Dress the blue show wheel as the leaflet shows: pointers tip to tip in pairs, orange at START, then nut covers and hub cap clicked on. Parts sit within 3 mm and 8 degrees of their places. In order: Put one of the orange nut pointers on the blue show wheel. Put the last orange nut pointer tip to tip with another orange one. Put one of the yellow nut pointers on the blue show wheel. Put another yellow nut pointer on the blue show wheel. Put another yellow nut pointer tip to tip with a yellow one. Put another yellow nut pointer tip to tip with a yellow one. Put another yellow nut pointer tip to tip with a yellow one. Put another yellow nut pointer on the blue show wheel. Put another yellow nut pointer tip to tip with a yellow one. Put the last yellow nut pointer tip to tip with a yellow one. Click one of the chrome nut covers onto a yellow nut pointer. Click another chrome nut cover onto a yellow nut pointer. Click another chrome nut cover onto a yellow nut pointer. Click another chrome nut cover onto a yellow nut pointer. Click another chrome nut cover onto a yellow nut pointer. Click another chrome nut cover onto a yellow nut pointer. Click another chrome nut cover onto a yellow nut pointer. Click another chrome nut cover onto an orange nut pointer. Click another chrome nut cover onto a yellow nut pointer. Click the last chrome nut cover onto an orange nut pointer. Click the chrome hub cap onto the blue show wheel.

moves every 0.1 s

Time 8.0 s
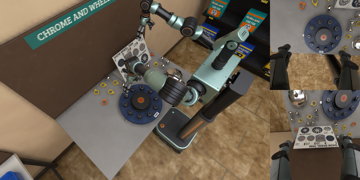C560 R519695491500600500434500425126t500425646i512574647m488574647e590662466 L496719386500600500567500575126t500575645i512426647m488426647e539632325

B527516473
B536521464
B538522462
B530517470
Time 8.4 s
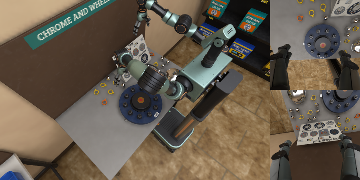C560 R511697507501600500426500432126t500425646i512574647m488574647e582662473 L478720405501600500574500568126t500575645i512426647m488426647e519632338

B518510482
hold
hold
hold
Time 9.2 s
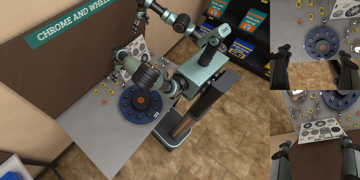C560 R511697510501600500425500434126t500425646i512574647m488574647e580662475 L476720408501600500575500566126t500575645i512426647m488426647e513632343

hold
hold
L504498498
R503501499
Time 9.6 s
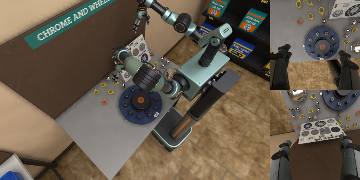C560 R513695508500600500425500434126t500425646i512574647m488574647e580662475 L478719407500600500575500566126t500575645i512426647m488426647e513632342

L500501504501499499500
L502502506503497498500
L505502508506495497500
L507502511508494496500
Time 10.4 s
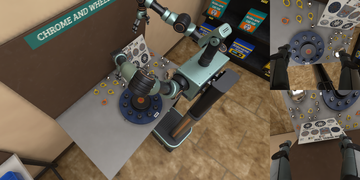C560 R512696509500600500425500434126t500425646i512574647m488574647e580662475 L481722419512596526557472577126t500575645i512426647m488426647e508637338

L508499527517483488500
L508495528518482485500
L506492528519480483500
L503490529519477481500
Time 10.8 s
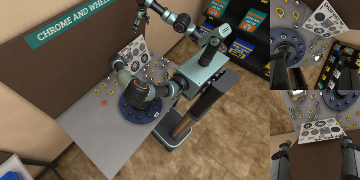C560 R512696509500600500425500434126t500425646i512574647m488574647e580662475 L483720432521581554525442577126t500575645i512426647m488426647e502646332

L500487529520475478500
L497484528520474475500
L492481525520474473500
L487481522519472470500
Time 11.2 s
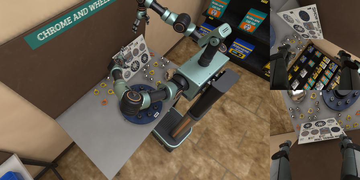C560 R512696509500600500425500434126t500425646i512574647m488574647e580662475 L480712445520552583470423556126t500575645i512426647m488426647e497659325

L482482518519472467500
L478484513518472464500
L472487508518471460500
L469493503517472459500
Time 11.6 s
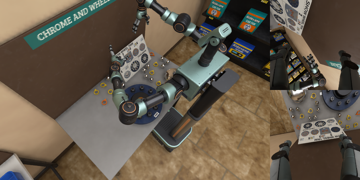C560 R512696509500600500425500434126t500425646i512574647m488574647e580662475 L468706451501522598416447513126t500575645i512426647m488426647e493677320

L467499498517472457500
L465504494516471454500
L466508490514472455500
L470515488511474456500e502538498
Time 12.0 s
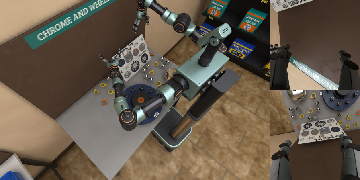C560 R512696509500600500425500434126t500425646i512574647m488574647e580662475 L451709448469509595406514468126t500575645i512426647m488426647e492696317

L475522486508476458500e503535500
L479526484505477460500e502530502
L483529482501479463500
L487531481498481465500
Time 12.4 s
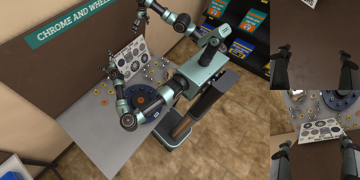C560 R512696509500600500425500434126t500425646i512574647m488574647e580662475 L441721442450529582445562445126t500575645i512426647m488426647e493708317

L488533478496480466500
L487533475496479469500
L485534470495478471500
L486534468495477473500
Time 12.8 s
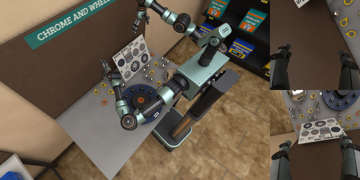C560 R512696509500600500425500434126t500425646i512574647m488574647e580662475 L435737431448557563497573431126t500575645i512426647m488426647e493715320

L491532469495477474500
L498531471495478474500
L503529473495480475500
L507526474495481477500
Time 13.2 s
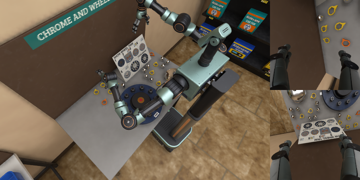C560 R512696509500600500425500434126t500425646i512574647m488574647e580662475 L434752418457580543545560433126t500575645i512426647m488426647e494723323

L508524474494481478500
L507522475493481480500
L506520475493480482500
L506518475493481484500
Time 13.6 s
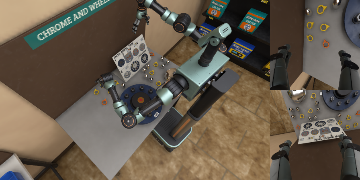C560 R512696509500600500425500434126t500425646i512574647m488574647e580662475 L436762407473593525576536447126t500575645i512426647m488426647e494728328

L508516476493481485500
R504500499 L509514479493483487500
L509511482493485489500
L509509484493487490500
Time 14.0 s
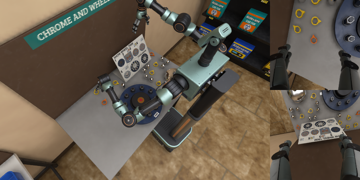C560 R512696509500600500425500434126t500425646i512574647m488574647e580661475 L440768398487599510592516465126t500575645i512426647m488426647e494732331

L509507486494489491500
L509506489495490492500
L508504491495492494500
L507502493496494495500
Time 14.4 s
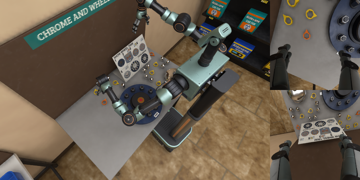C560 R512696509500600500425500434126t500425646i512574647m488574647e580661475 L443771394498600502597503477126t500575645i512426647m488426647e494735334

L505501495497496497500
L504500497499498498500
L503499498
hold
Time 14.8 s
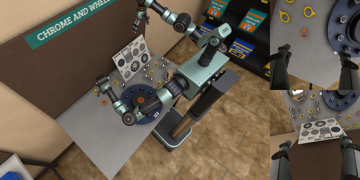C560 R512696509500600500425500434126t500425646i512574647m488574647e580661475 L444771393500600500598500480126t500575645i512426647m488426647e494735335

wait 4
L503497500
hold
L502498499
hold
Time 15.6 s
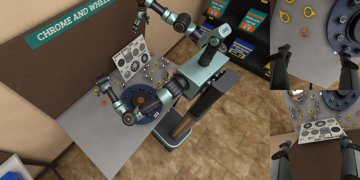C560 R512696509500600500425500434126t500425646i512574647m488574647e580661475 L444771393500600500598500480126t500575645i512426647m488426647e494735334

hold
L495509503499496500500t500493500i500507500m500507500
L487522508499491500500t500488500i500512500m500512500
L479535514500486501500t500489500i500511500m500511500
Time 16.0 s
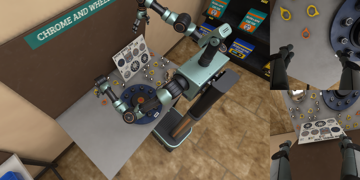C560 R512696509500600500425500434126t500425646i512574647m488574647e580661475 L440778395501600500599499489113t500566646i512435647m488435647e495739340

L473544517500483501500t500491500i500511500m500511500
L475546516500483501500t500493500i500511500m500511500
L482543513500485501500t500494500i500511500m500511500
L490534507500490501500t500494500i500511500m500511500
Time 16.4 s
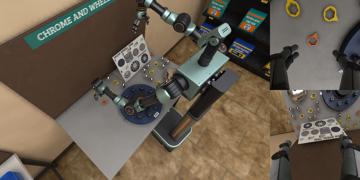C560 R512696509500600500425500434126t500425646i512574647m488574647e580661475 L430797401501600500599499512092t500557646i512448647m488448647e496747357

L497523502500494502500t500494500i500511500m500511500
L501511500t500493500i500511500m500511500
L502503499t500492500i500504500m500504500
Lt500491500i500504500m500504500
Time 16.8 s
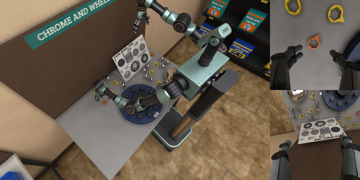C560 R512696509500600500425500434126t500425646i512574647m488574647e580661475 L429802401500600500599500516073t500549646i512458647m488458647e497748359

L501498500500500500500t500491500
Lt500501500i500503500m500503500
Lt500492499i500511499m500511499
Lt500499500i500501500m500501500
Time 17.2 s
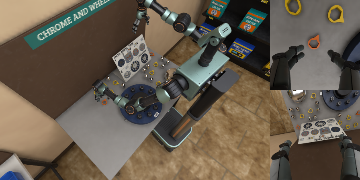C560 R512696509500600500425500434126t500425646i512574647m488574647e580661475 L429802401500600500599500516060t500542646i512465647m488465647e497748359

Lt500488498i500507499m500507499
Lt500499500i500496500m500496500
Lt500501500i500496500m500496500
hold
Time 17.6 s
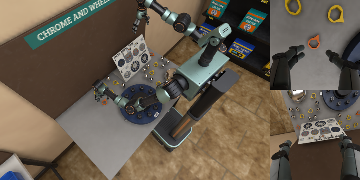C560 R512696509500600500425500434126t500425646i512574647m488574647e580661475 L429802401500600500599500516059t500539646i512463647m488463647e497748359

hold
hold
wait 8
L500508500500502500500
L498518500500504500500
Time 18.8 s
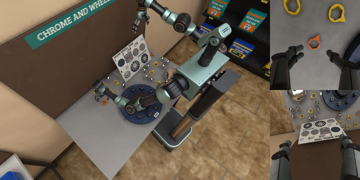C560 R512696509500600500425500434126t500425646i512574647m488574647e580661475 L429804401500600500599500514062t500540646i512461647m488461647e497748360

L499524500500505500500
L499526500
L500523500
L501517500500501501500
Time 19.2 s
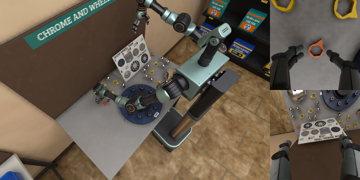C560 R512696509500600500425500434126t500425646i512574647m488574647e580661475 L428815401500600500599500510062t500540646i512461647m488461647e498750363

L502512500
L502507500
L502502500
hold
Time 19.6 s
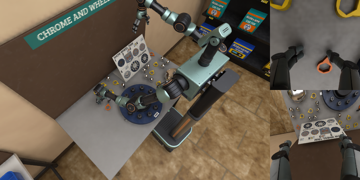C560 R512696509500600500425500434126t500425646i512574647m488574647e580661475 L428818401500600500600501509062t500540646i512461646m488461646e499750365

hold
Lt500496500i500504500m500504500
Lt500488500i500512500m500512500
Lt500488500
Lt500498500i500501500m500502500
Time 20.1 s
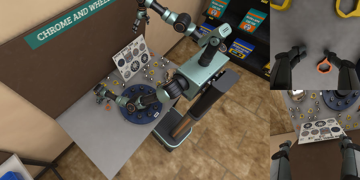C560 R512696509500600500425500434126t500425646i512574647m488574647e580661475 L428818402500600500600500509044t500531646i512470647m488470647e499750365

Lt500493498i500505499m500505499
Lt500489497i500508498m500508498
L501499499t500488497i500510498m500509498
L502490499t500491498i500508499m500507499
